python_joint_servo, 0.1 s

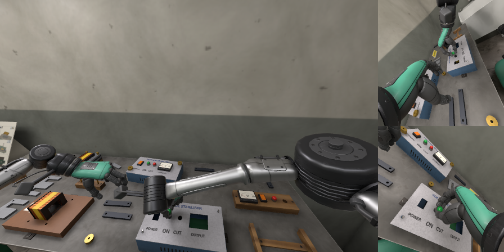R joints 100 2 -107 100 -121 80 -75, 412 123 99, -4 -1 -100, 100 0 -4, 11, tips 14 35 124, 23 60 125, 6 63 125, -10 43 56, -22 42 51. L joints 0 72 9 103 118 -73 -64, 417 327 160, 9 -22 -97, -32 92 -24, 66, tips 15 -6 125, 24 -87 125, 6 -87 125, -10 -40 66, -21 -39 59. Torso joints 299. Base. Camera 126 11 542, 92 11 -38, 12 -99 -1
right.servo_j([1.751, 0.041, -1.860, 1.750, -2.117, 1.398, -1.314])
right.gripper.move(0.011)
right.move_thumb(0.014, 0.035, 0.124)
right.move_index(0.023, 0.060, 0.125)
right.move_middle(0.006, 0.063, 0.125)
right.move_ring(-0.010, 0.043, 0.056)
right.move_little(-0.022, 0.042, 0.051)
left.servo_j([0.007, 1.262, 0.153, 1.803, 2.066, -1.273, -1.121])
left.gripper.move(0.066)
left.move_thumb(0.015, -0.006, 0.125)
left.move_index(0.024, -0.087, 0.125)
left.move_middle(0.006, -0.087, 0.125)
left.move_ring(-0.010, -0.040, 0.066)
left.move_little(-0.021, -0.039, 0.059)
torso.move(0.299)
base.move(0.000, 0.000, 0.000)

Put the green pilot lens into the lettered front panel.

right.servo_j([1.737, 0.035, -1.876, 1.742, -2.133, 1.387, -1.305])
right.gripper.move(0.000)
right.move_thumb(0.015, 0.050, 0.119)
right.move_index(0.022, 0.054, 0.123)
right.move_middle(0.005, 0.056, 0.122)
right.move_little(-0.021, 0.041, 0.052)
left.servo_j([0.009, 1.262, 0.151, 1.802, 2.066, -1.273, -1.121])
left.move_middle(0.006, -0.088, 0.125)
